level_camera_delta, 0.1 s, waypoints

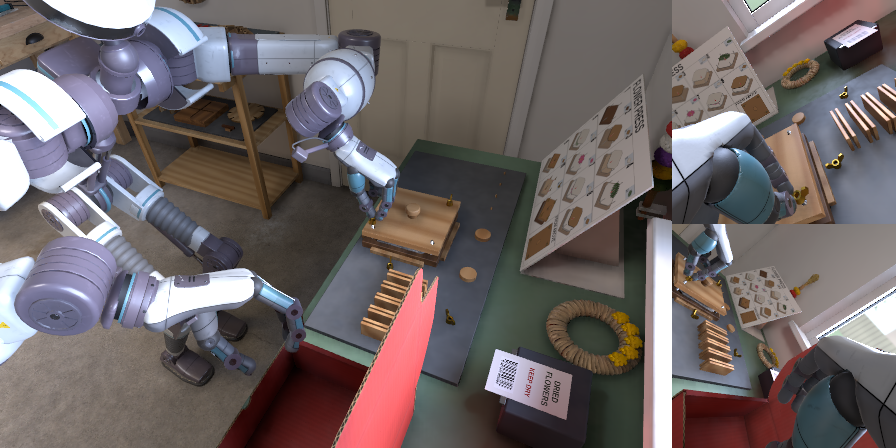R -133 532 345, 42 88 -22, 86 -31 42, 46, tips 22 25 153, 30 92 154, 6 91 154. L 38 644 744, 3 100 -1, -95 3 30, 0, tips 22 -51 153, 26 -68 155, 9 -56 79. Base. Camera 740, -5 67 74, 100 7 0

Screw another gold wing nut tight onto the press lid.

R500499500500500500501t500500500i500501500m500500500 L500504500501500500500t503485495i502514494m500501501 B500500500
